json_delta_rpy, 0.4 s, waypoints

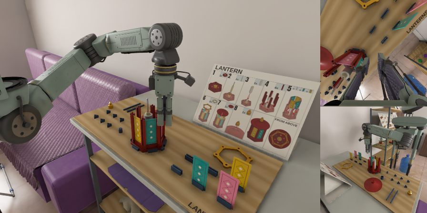R 564 -270 183, 0 -1 -100, -82 -57 1, 22. Base. Camera 147 -607 480, 69 59 -43, 65 -76 0

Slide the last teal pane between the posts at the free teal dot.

{"arm": {"position": {"x": -18.2, "y": -102.0, "z": -16.5}, "rotation": {"roll": 0.3, "pitch": -0.3, "yaw": -26.3}}, "base": {"forward": -0.3, "left": 0.1, "turn_left": 0.0}}
